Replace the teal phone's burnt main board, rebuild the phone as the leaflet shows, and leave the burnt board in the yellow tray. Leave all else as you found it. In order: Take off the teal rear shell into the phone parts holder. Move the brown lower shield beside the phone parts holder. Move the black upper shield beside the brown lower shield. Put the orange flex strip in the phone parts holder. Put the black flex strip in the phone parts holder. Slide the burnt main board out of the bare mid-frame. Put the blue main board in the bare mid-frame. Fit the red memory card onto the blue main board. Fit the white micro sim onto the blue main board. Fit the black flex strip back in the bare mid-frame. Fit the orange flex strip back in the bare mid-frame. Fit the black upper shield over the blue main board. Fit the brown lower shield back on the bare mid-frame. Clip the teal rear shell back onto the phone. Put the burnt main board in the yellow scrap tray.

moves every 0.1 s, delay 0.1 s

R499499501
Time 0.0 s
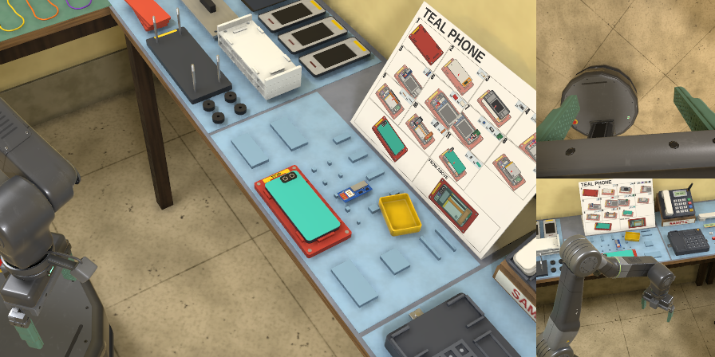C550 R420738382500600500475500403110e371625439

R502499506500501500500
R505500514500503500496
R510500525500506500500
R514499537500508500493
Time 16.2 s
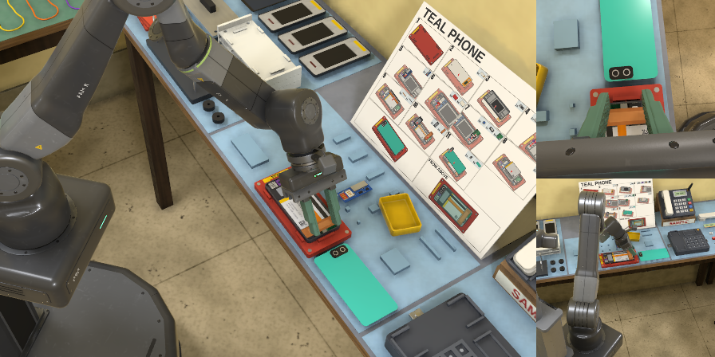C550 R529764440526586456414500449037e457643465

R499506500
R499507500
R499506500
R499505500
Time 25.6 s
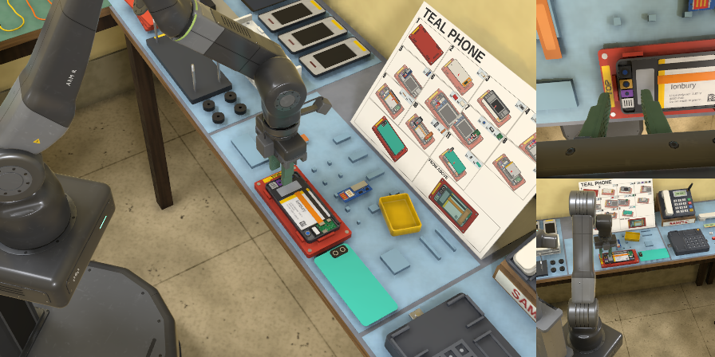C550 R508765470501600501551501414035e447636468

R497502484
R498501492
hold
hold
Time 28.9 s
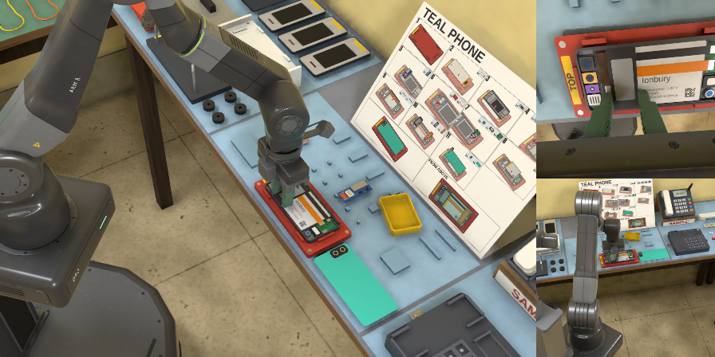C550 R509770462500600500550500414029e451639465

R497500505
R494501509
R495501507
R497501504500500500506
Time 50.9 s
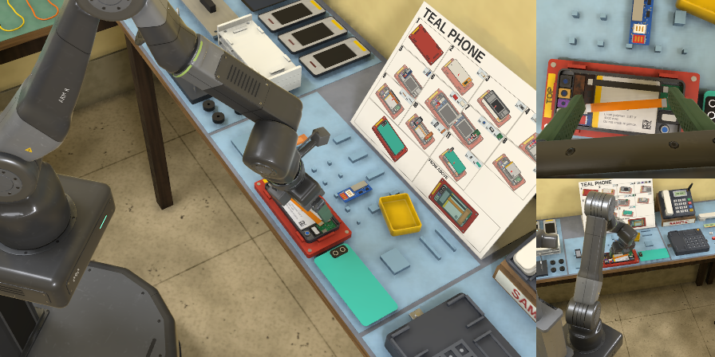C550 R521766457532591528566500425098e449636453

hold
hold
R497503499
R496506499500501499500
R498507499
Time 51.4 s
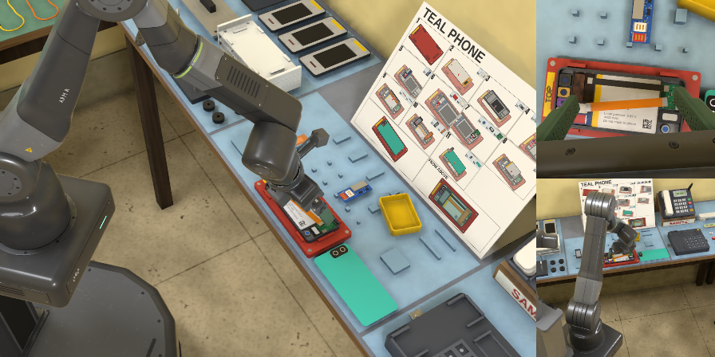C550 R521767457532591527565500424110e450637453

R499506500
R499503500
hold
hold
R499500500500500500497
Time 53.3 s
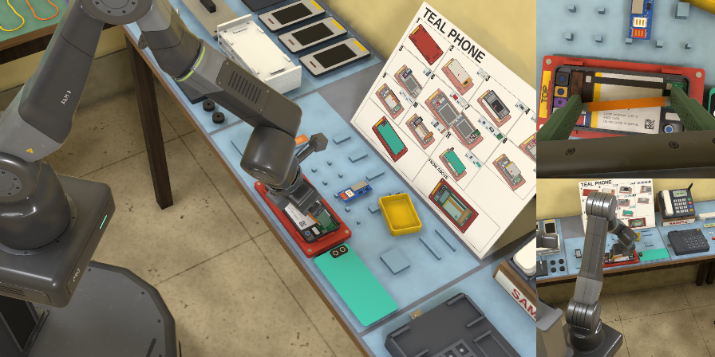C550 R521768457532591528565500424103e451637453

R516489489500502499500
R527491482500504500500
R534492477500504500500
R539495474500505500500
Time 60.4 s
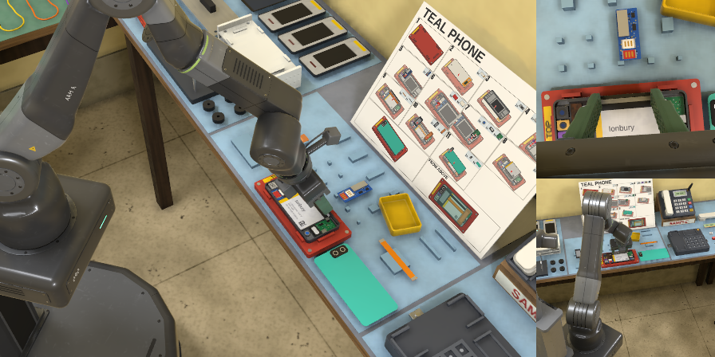C550 R527768460537590522550500414057e452638457

R497501499500497500500
R495501497500496500500
R493501496500495500500
R493501496500495500500
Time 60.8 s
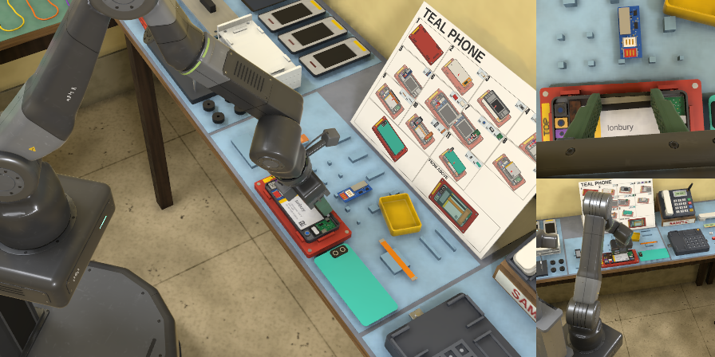C550 R526768460536590523554500416057e452638456

R493501496500495500500
R494501496500494500500
R494501496499494500500
R494501496499495500500
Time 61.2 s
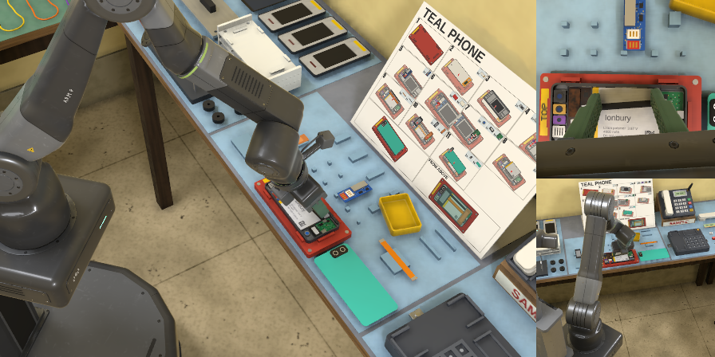C550 R524768458534590526560500420057e452638454

R493501496500495500500
R494501496500495500500
R496501497
R497500499499498501500
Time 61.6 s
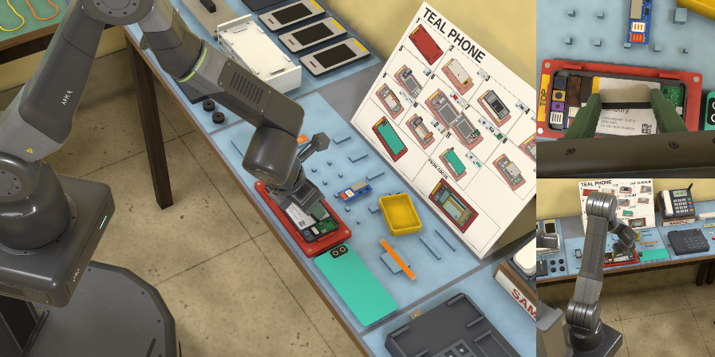C550 R522768457533590529566500425057e451638452

R498498500
R499495500500500500540
R499492501500501499540
R499491502500502500540
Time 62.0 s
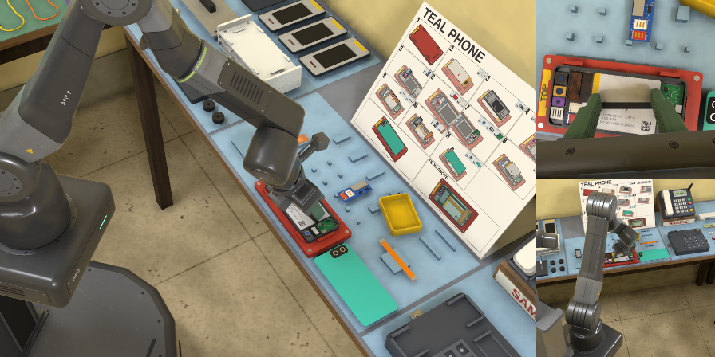C550 R521768457531591529567500426057e451637452

R499494502500502500540
R500498500500500500540
R499499500500500500534
R499499500
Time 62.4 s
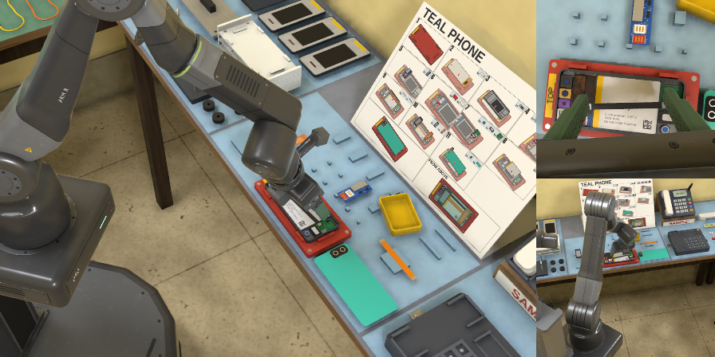C550 R521765457532590528566500425097e449636453

hold
hold
R498503499500503500500
R496507498500505500500
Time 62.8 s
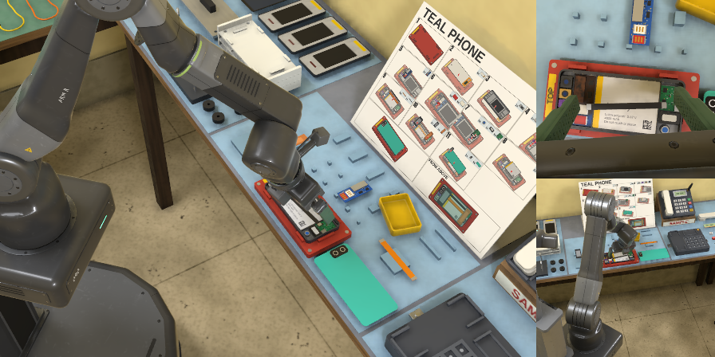C550 R521765457532591528565500424110e449636453

R497508499500504500500
R498506499
R499503499
hold
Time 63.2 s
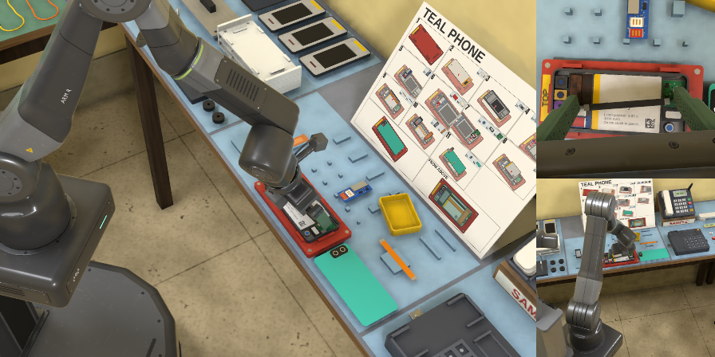C550 R521769457533591526561500421109e450637453

hold
R499500500500500500497
hold
hold
hold
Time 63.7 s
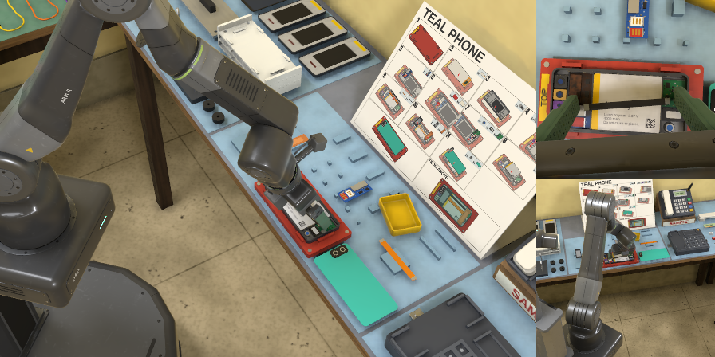C550 R521769457534590526562499421109e450637454

R499500500500500500497
hold
R499500500500500500497
hold
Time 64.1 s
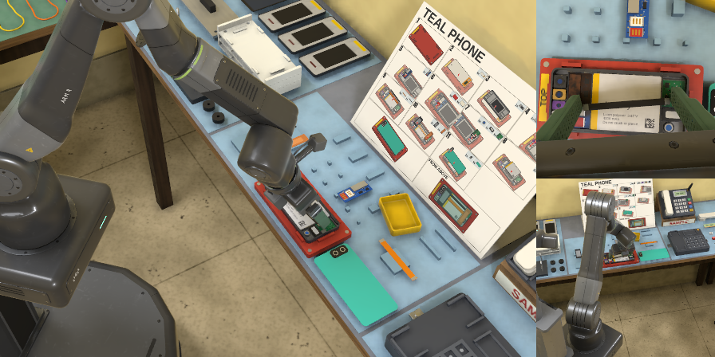C550 R521769457534591525562499421103e450637454

hold
R499500500500501500496
R499500500500501500509
hold
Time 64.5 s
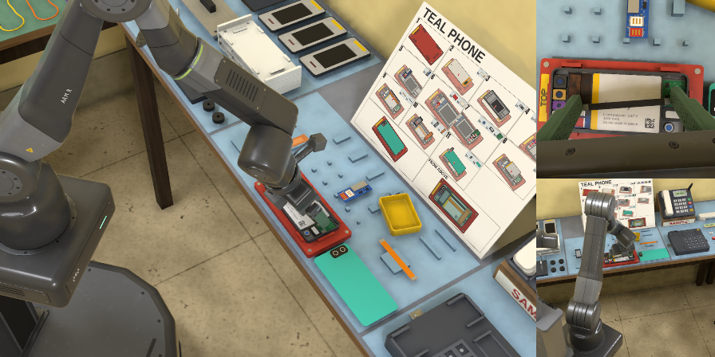C550 R521769457534591525561499421102e450637454

hold
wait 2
R499495500
R501491498
R510488491
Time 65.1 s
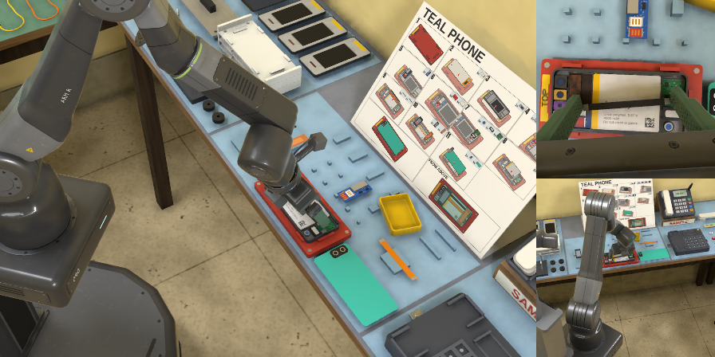C550 R521767457534591525561499421103e449636454

R521489483500502500500
R532492475500503500500
R540494470500504500500
R543496467500504500500
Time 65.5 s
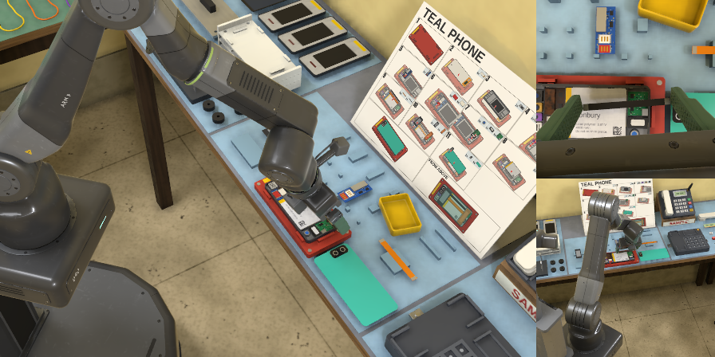C550 R532764448534591524559500419103e452638451

R542498467500504499500
R539502470500504499500
R536506472500504499500
R532511475500503499500
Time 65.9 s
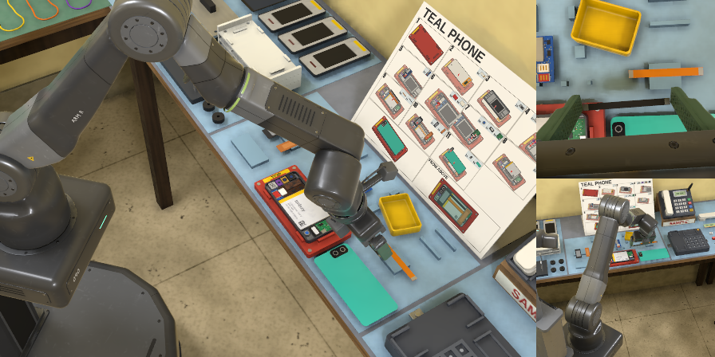C550 R550764435536591523554500416103e462647444

R526515480500503500500
R516515488
R507513495500501499510
R501506498
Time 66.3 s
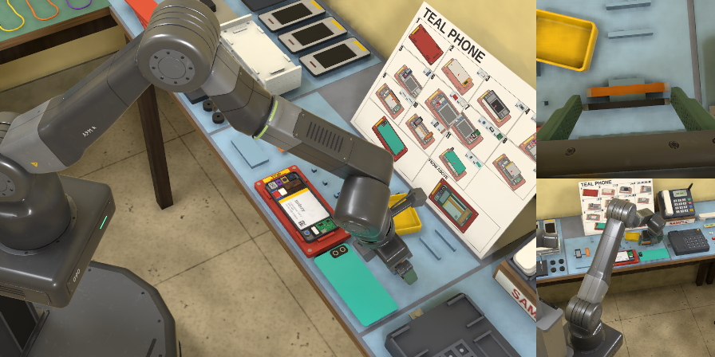C550 R560771427536591522551500414103e471656439

hold
hold
hold
hold
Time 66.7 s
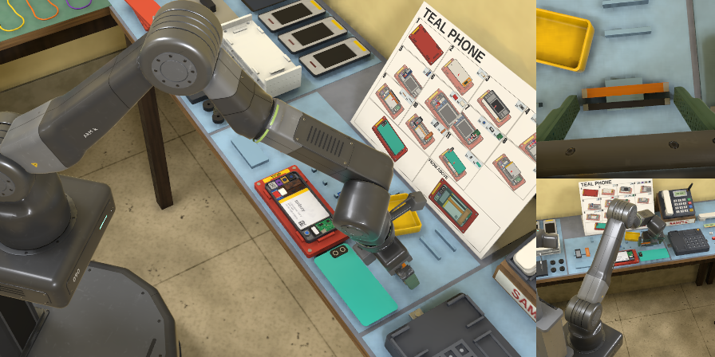C550 R560772427537590522551500414110e471657439

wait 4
R500499501
hold
hold
hold
R498492501500501500500
R495485503500503500490
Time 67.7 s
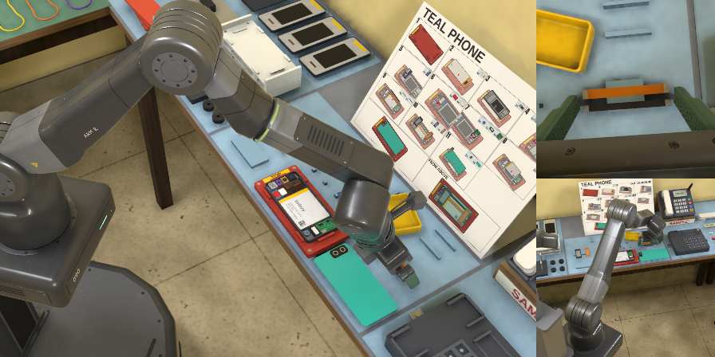C550 R560772427537590521550500414110e471657439

R484482510499512500500
R474484517499522501477
R468486522500527501500
R467490523500529501488
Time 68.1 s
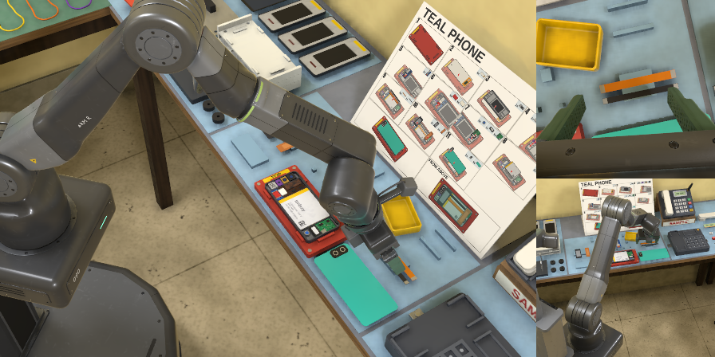C550 R554765431540591514534500406087e465649444

R467493522500529501500
R469496522500528501500
R470498521500527501487
R470499521500527501500
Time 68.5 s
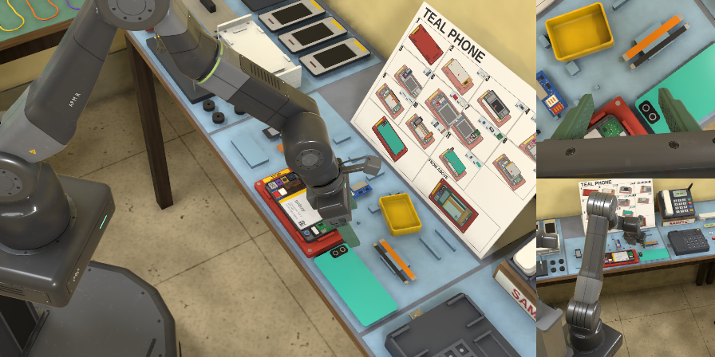C550 R538762442540592494487499401064e453639457

R469500521501527501500
R468500521501528500489
R466501522501531500500
R465503524501532501490
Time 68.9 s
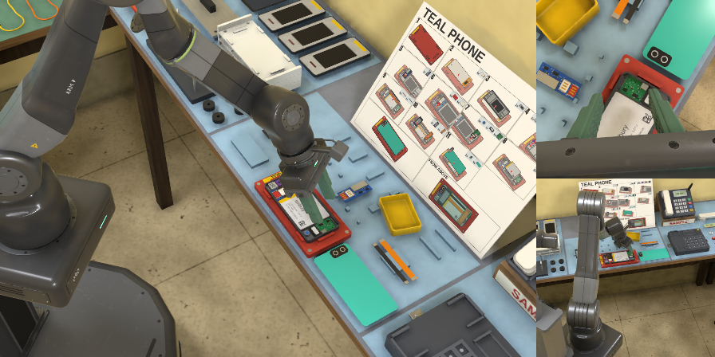C550 R527762451535592481453499412051e449637463

R466506523501530501500
R470507520501526501496
R477505514501519501500
R486503508501512500500
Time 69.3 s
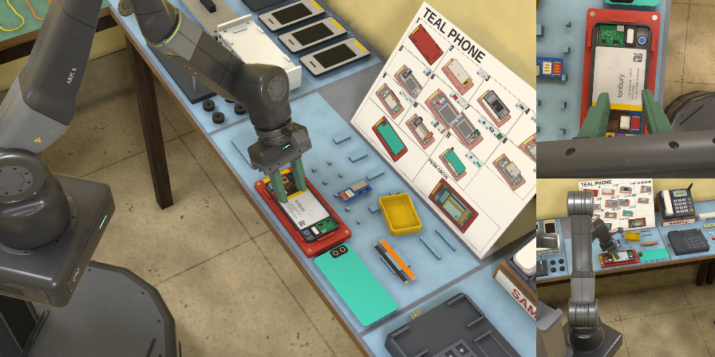C550 R513764461523592469420500440037e446637472

R493501503500506500500
hold
hold
hold
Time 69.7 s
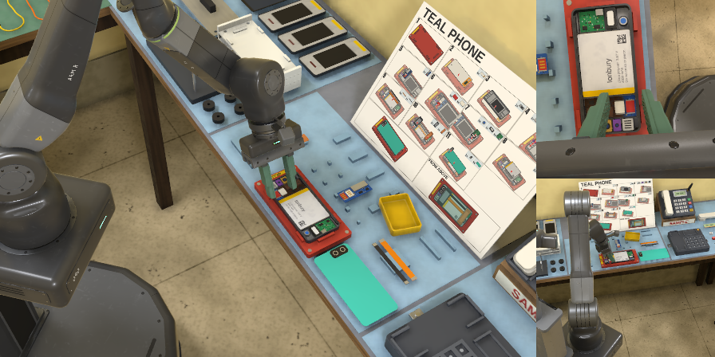C550 R509765463519592467414499449037e445637474

hold
hold
R500500499
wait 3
R498504500
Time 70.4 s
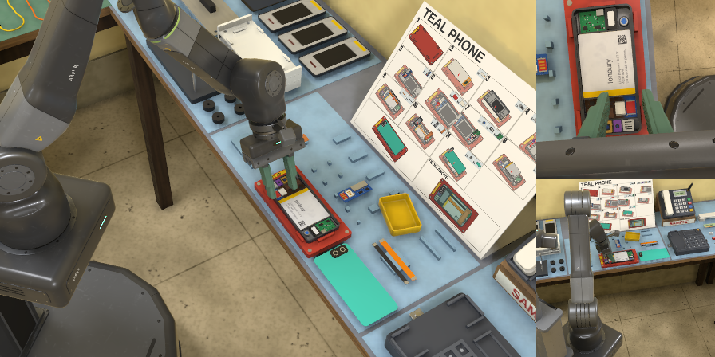C550 R509766463519593467414499449037e445637474

R498508500
R499509500
R499507499
R497503498
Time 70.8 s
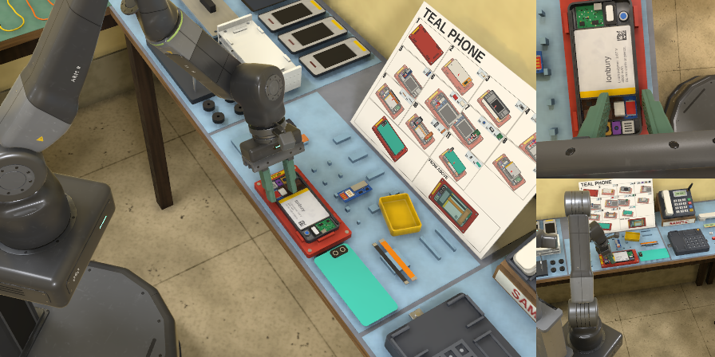C550 R509769463519592467414499449037e447638475

R496500498
R496500498
R497500498
R497500498
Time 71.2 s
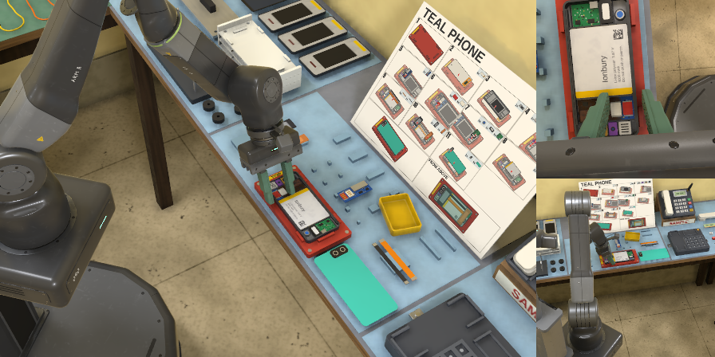C550 R508769462519592467414500449037e448639475

hold
R498499499
R497499499
R497500498
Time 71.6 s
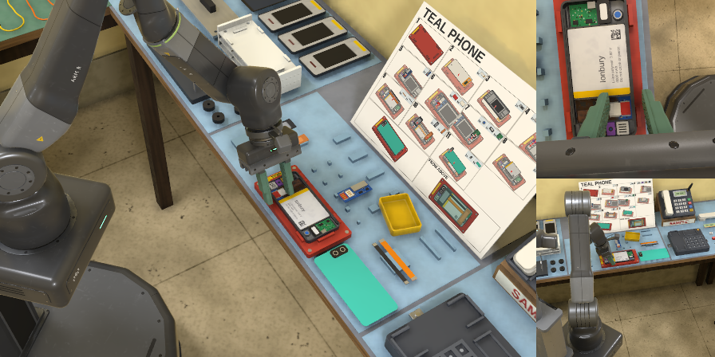C550 R508769462519593467414500449037e447638475

hold
R498500499
hold
hold
hold
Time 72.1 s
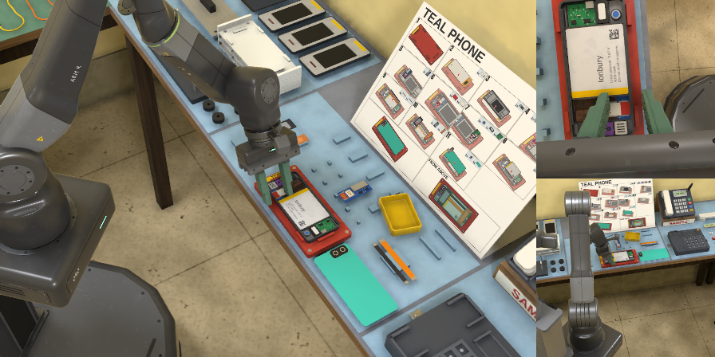C550 R507769462519592467414500449037e447638475

R497499500
R496499502
hold
hold
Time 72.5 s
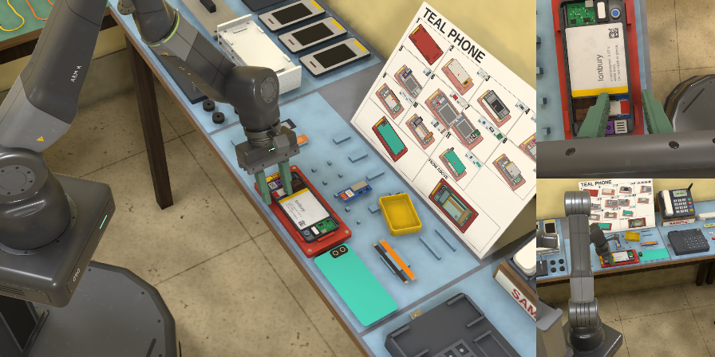C550 R507769462519592467414500450037e447638475

hold
R497498501
hold
hold
hold
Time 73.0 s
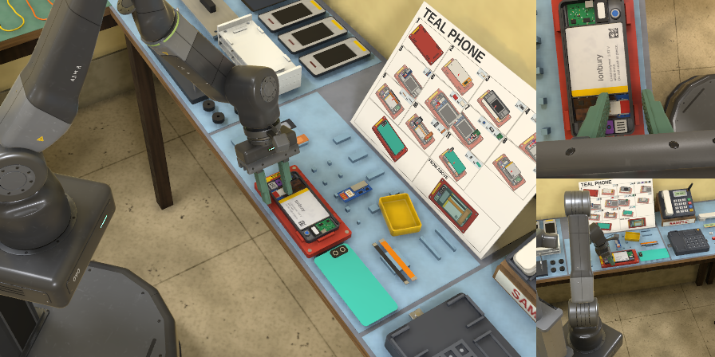C550 R507769463519592467413500450037e447638475

hold
hold
hold
hold
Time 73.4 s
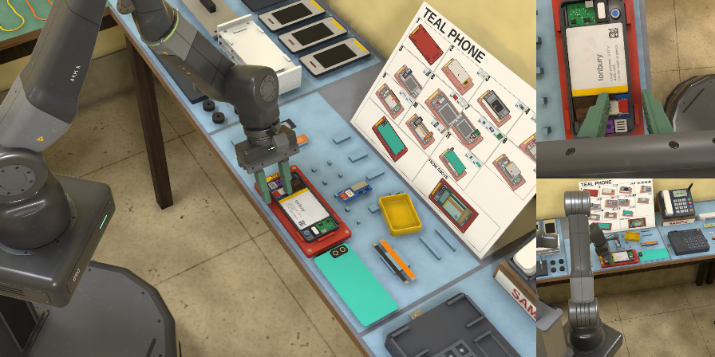C550 R507769463519592467413500450037e447638475

R499500500
hold
R499501500
hold
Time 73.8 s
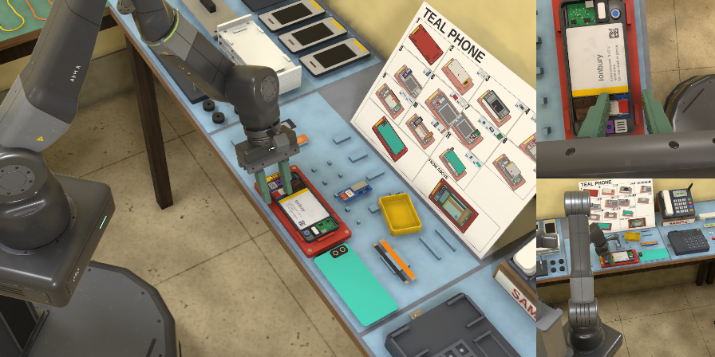C550 R507769463519592467414500450037e447638475

R500500499
R500499499
R500499498501500500500
R501498499
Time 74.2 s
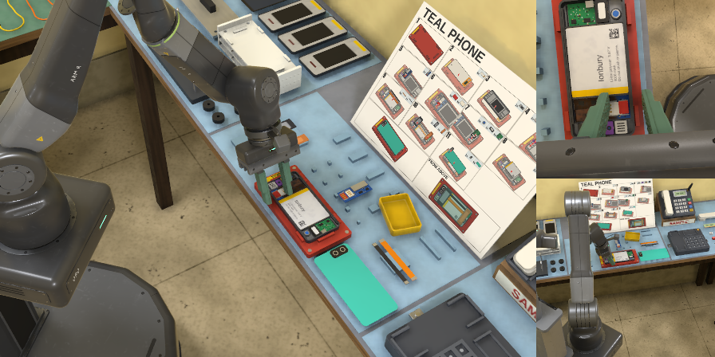C550 R507769462519592467414499450037e447638475

R501497500
R501496500
R501495500500500500503
R502492502501498501500
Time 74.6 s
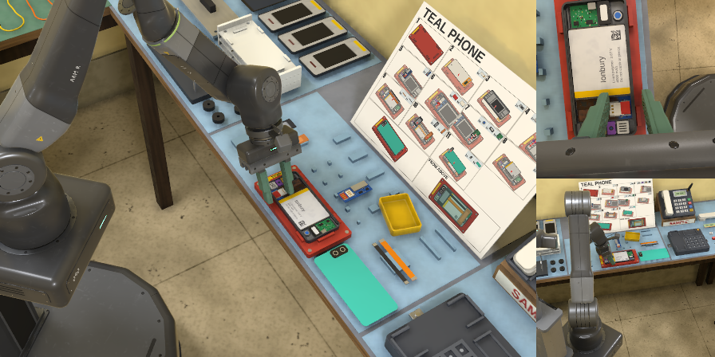C550 R508768462519593468414500450037e446638475

R503491505502496503513
R505494509506490507500
R506499513509484511516
R507501515510482514500
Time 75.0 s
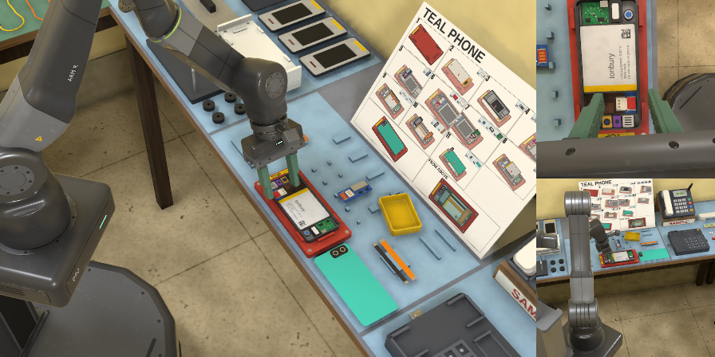C550 R510766465516595473418498443050e445637474

R507502517509481515510
R507501517508481515500
R506501516507483515504
R504500512505487512500
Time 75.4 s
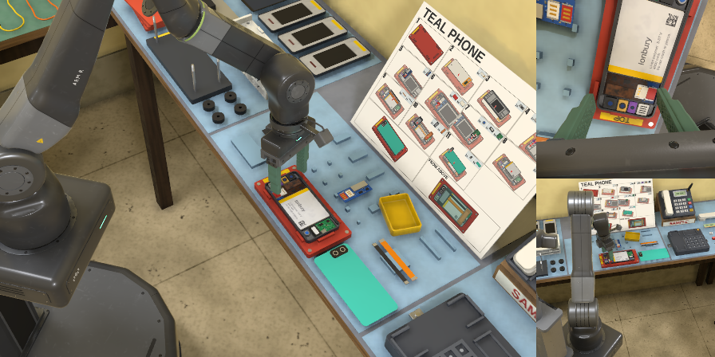C550 R513766473498599490441490420075e453642473

R502500507503491508500
R500500503501496504500
hold
hold
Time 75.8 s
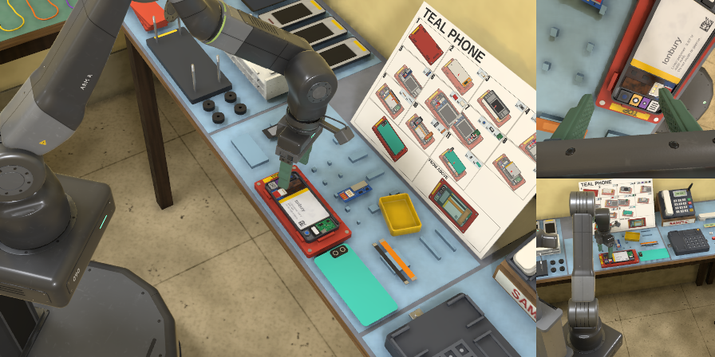C550 R515767476488599493451488413075e455644474

hold
R500502499
R500505499
R499506499
R498506499
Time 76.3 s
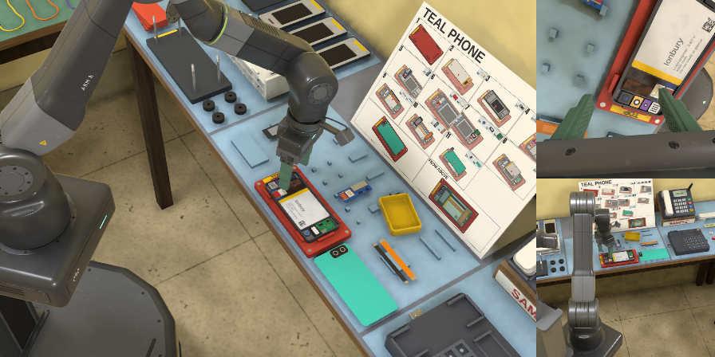C550 R515768476488599493451488414075e456645474

R499506499
R500505500
R500502501
R501502503500500500500
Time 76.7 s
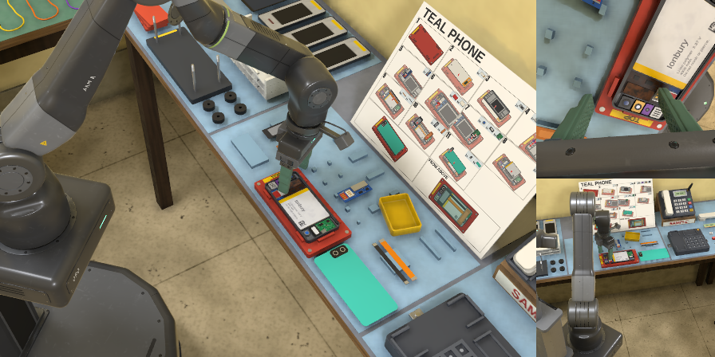C550 R515770476488599493451488413074e457646475

R503502504
R503501504
R502499502
hold
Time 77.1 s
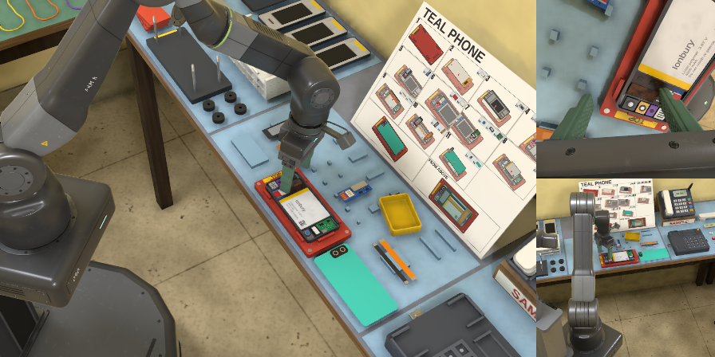C550 R516771477488599493451487414076e458647476

R501498501500499500500
R501497502499499502500
R501497502498500503500
R501497502498500504500
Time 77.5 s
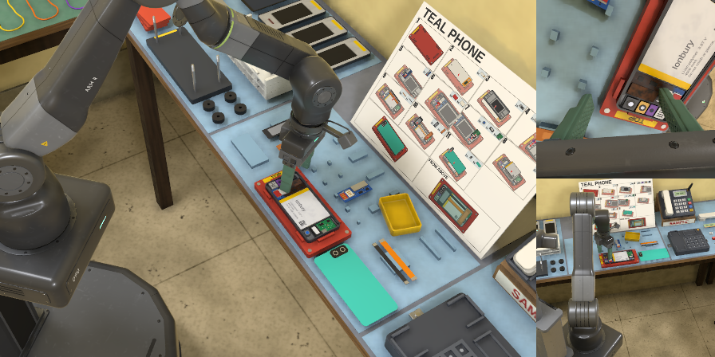C550 R516771477485599491452485414076e459648476

R500497502498499504500
R500497501498499504500
R500498501498500504500
R500498501498500503500
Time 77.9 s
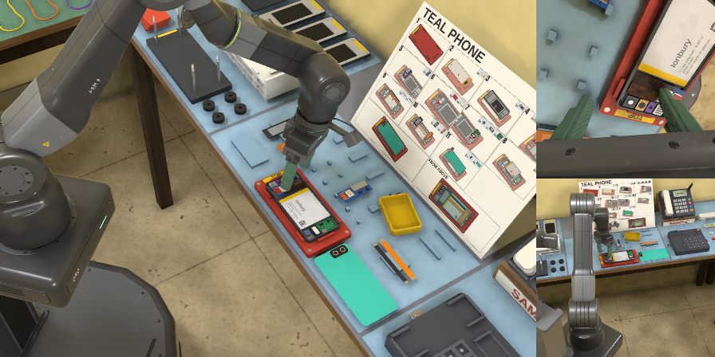C550 R516770477478597487453478415076e462651477

R499498502
R498498503500500501500
R497499503
R498500503
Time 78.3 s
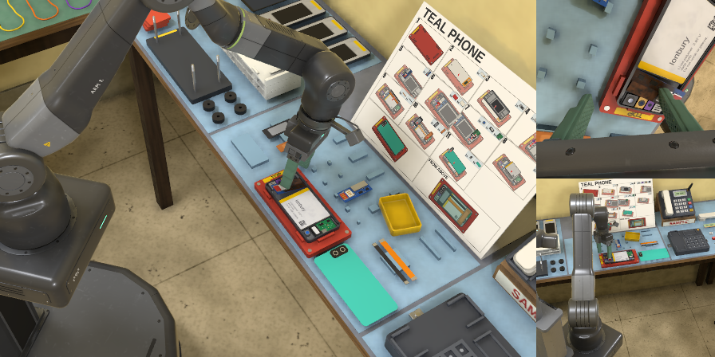C550 R515770477475596485454474415076e462651478

R498500502502500497500
R499500501503500495500
R499500501504500494500
R499500500503500495500
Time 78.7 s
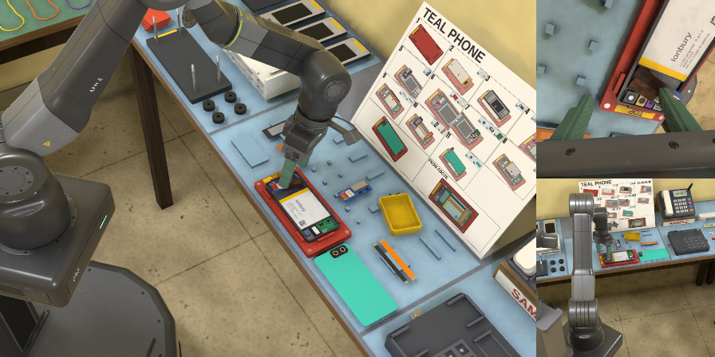C550 R515770478477596486453477415076e461650478

R498501499502500497500
R498500498
R498499497501500499500
R498497497501499499497
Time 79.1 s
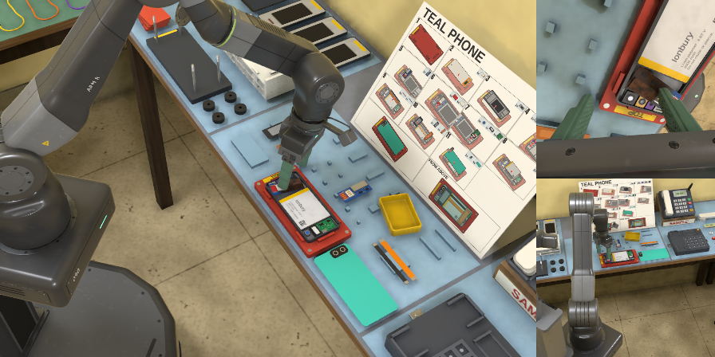C550 R514771478482598489452481414075e459648477

R498492497501498500500
R497488497502494500483
R496490495505485499500
R494494492509475499469
